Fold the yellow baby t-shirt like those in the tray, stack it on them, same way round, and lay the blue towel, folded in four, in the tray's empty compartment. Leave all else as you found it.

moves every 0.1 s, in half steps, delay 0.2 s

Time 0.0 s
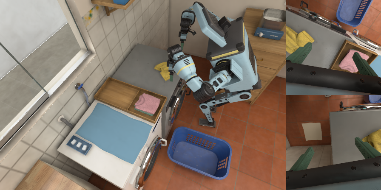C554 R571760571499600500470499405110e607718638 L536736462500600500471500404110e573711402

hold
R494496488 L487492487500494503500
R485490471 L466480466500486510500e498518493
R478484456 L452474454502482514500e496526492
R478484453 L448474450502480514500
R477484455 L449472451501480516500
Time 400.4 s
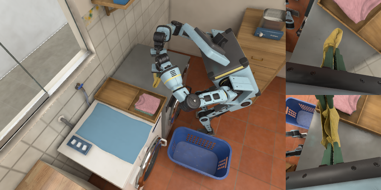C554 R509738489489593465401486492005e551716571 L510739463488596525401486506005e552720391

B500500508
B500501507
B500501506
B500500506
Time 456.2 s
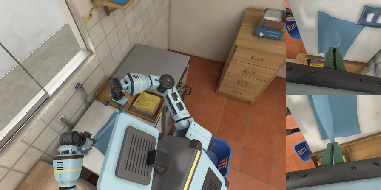C554 R445739398495599488417503556005e518710422 L409739345522594528417503556004e406714258

R545504474492500497500 L543504473503500490500
R546508472492502497500e536504512 L545508474504500491500
R545510474 L543510473504500491500
R537512478497500498500 L537512478503500492500
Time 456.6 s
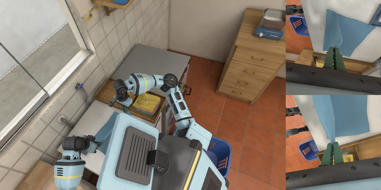C554 R454739393497599483417507556005e524711425 L418739340528591530418507556004e405715252

R527512485497500498500 L527512485502500494500
R512514494497500498500 L513514493
R502514501 L502514501498500499500
R494516505 L492516507
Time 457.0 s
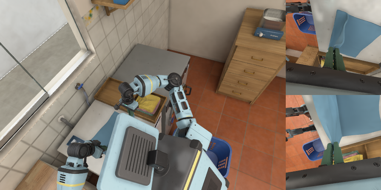C554 R462741388498598481418510557005e530713427 L426741335533589532418510556004e403718245

R490516510 L488516509497500500500e501498508
R484518511 L484518511496500502500
R482518514 L482516514496500505500
R478518516503500500500 L478518516496500505500
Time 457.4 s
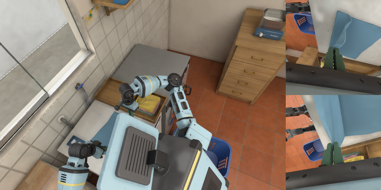C554 R461745390499598480418511556005e529715427 L424745336533589531418511556004e403719247

R474518518 L474520518496502505500
R470520520504498501500 L470522520496502505500
R469520521506498499500e479498494 L469522521494500505500
R469522521 L469522521494500505500
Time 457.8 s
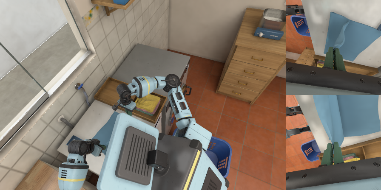C554 R456749393499598481418510556005e526716427 L419749340530591528418510556004e403721252

R469522521504500498500 L470522523496500505500
R470524523 L470524520496500505500
R471522521503500500500 L471522518496500505500
R474524518503500500500 L473524519495500504500
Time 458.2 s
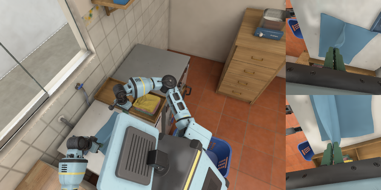C554 R450754397500599484418509556005e522717426 L413754344527593525418509556004e404721256

R474526518503500500500 L473528519495500504500
R473528519503500500500 L475530519496500505500
R474530518 L474530518496500505500
R474530518503500500500 L474528518496500502500e509504524
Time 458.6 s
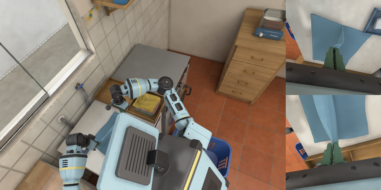C554 R443759402501599486418509556005e517719425 L407759349525594521418509556004e405723263

R474530518 L474530518496500502500
R477530517e480504493 L475528516498500503500
R477528517e480504493 L477528517498500503500
R478526516503500500500 L475528516
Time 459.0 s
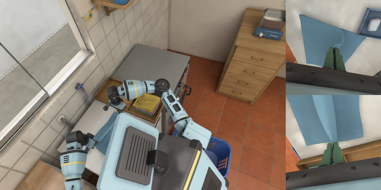C554 R438766406502599487418509556005e512722423 L401766352523596519418509556004e407725269

R476526515 L476528515499500502500
R476524515 L477522513499500502500
R478522516 L479522514499500502500
R479522514 L481522515499500502500
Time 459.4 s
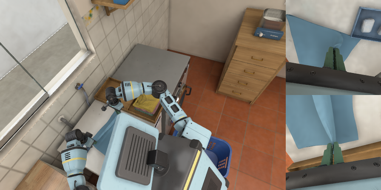C554 R432772410502599488418509556005e507724421 L396772356522596517417509556004e409729276

R480522513 L479522514498500503500
R480520513 L480520513
R482518514 L481518511
R483518512 L481518511
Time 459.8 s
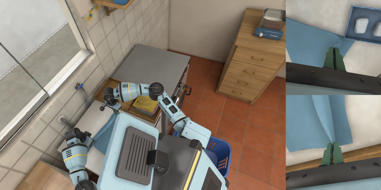C554 R428776413502599488418509556005e503726420 L392776359521596516417509556004e412731281

R484516511 L483516512
R490510507 L490510507
hold
hold
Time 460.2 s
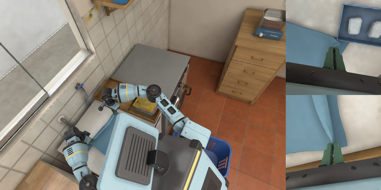C554 R424780415502599488418509556005e500728417 L388780362521597516417509556004e416733287

hold
R496506505 L494506505
R490514507502500501500 L487514510
R490518507 L487516510500502503500
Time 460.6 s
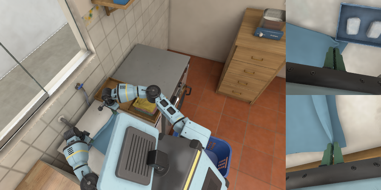C554 R424781415502599488418509556005e499729417 L387781362521597516417508556004e416733288

R491514506500500503500 L487514507
R492510504 L488512506500500503500
R494510505502500501500 L492510507
R495510504503500502500 L494508505502500504500
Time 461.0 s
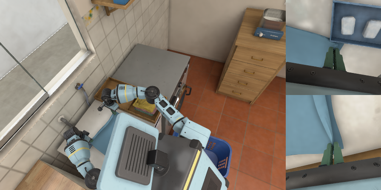C554 R421784417501599489418507556005e497731416 L384784364520597516418507556004e423735296

R496508502 L495508504
hold
L499502502
hold
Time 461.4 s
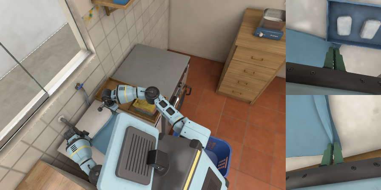C554 R420786418500599490418506556005e497731416 L383786365518597517418505556004e424736298

hold
R500500500500500503510 L497500500502500501512
R499500502500500503516 L499500502502500501517
hold
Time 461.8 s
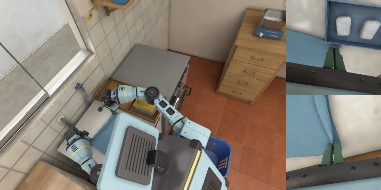C554 R420786418500599490418505556005e497731416 L383786365518597517418505556004e425736299

R499500502502500501500 L499500502
R499500502 L497500500502500501500
R496500502502500501500 L498500503500500503500
R491500506502500504500 L489500504502500504500
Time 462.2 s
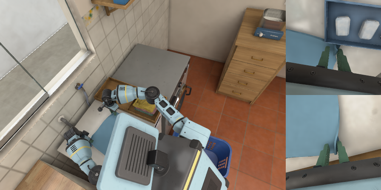C554 R420786418498600491417504556021e498731417 L382786365517597518418504556021e424736298

R486500509505500506500 L489498511505500506500
R483500512506500509500 L483498512506500509500e507498508
R480498513506500509500 L481500511506500509500e516500515
R483498512506500509500 L483498512506500509500e506498505
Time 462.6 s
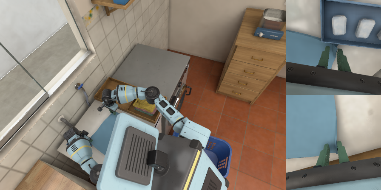C554 R418786419495600493417500556021e497731416 L381786367514597520418500557021e425736299

R487496507505500506503 L487494510505500506503e493494490
R491484506504500505500 L488482506505500506500e493492492
R492472504504500505500 L489472504504500505503e500486500
R495462504 L498466503
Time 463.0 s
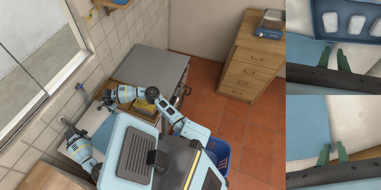C554 R415785422489599497418492556024e497731416 L377785369507597524418492556024e425735299

R500460500 L502460501502500501500e495478494
R506456495 L507456498e473474467
R514454491500500500504 L513452490500500500503
R520448487 L522446484498500499500
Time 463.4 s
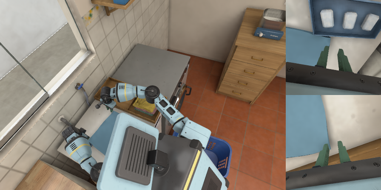C554 R414778422487599498418490556024e497728416 L377778370505596526418490556025e425732299

R528444483498500499503 L531444479
R536438480498500496500 L538438476498500496500
R537440478496500495500 L541440473498500493500
R522462484 L526462482498500496500
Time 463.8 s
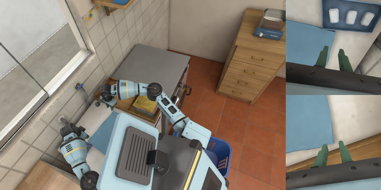C554 R419765419487599498418491556030e503720418 L382765366506597525418490556028e415723285

R508488496 L509488494498500499503
hold
R499500502
hold
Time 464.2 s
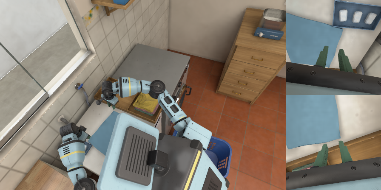C554 R423758416489599497418492556030e505718418 L387758363507597524418492556029e414720281

hold
hold
hold
R514504491497514500500 L508502509499510504500
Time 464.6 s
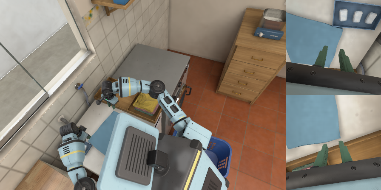C554 R423758416489599497418493556030e505718418 L387758363508597524418493556031e414720282

R526508482495530504500 L516502515500518510500
R532508481492534507500e543496523 L521502521501522511500
R533508480491534506500 L520502520501522511500
R531508479492534504500 L518504519499522512500
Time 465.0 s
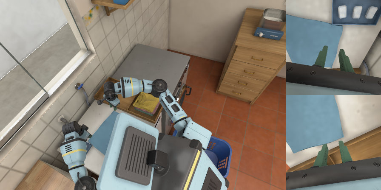C554 R427759414487599496427493568030e508719421 L389759365505597523423489563031e415720283

R530508480492534504500 L518504519499522512500e511490511
R530506480492534504500 L521504519499522512500
R532506481492536504500 L521502519500522513500
R530508480494534505500 L520502520500522513500
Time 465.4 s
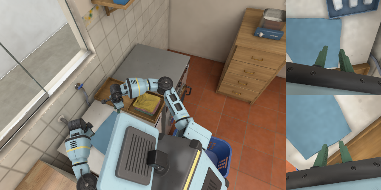C554 R433761410481598494447495584030e517719425 L393760369501597522436483575031e417720285

R530508480494534505503 L520502520500522510500
R532508481491534506500 L520502520500522510500
R532508481491534506500 L520504520499522512500
R530508480492534504500 L520504520499522512500
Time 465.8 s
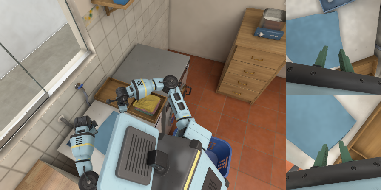C554 R440762405476597495471498596033e526720428 L398760374496597523452479585031e419719288

R529508482492534504500 L520502520500522513503
R531508483492534504500 L518502519500522513500
R532506481494534505500e532500504 L520502520500522510500
R532506481494534505500e529496502 L520504520500522510500
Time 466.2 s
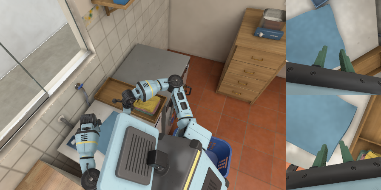C554 R447764401470595496500504600033e535722430 L403761379490597523471475592034e421719291

R532508481492534504500 L520502520500522513500
R532508481492534504500 L520502520500522513500
R531508483492534504500 L520502520500522510500
R531508483492536504500 L520504520500522510500
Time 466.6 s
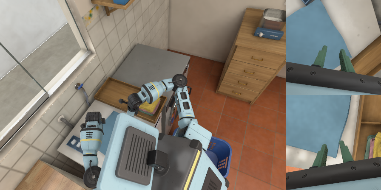C554 R454766397466594499522509597033e540722431 L407761383487596525487473595034e423719293

R532508481494536505500 L521504521499522512500
R532506481494534505500 L521502521500522513500
R529506485492530504500 L518500519501522511500e508494509
R517504491496520502500 L511502511e507494508
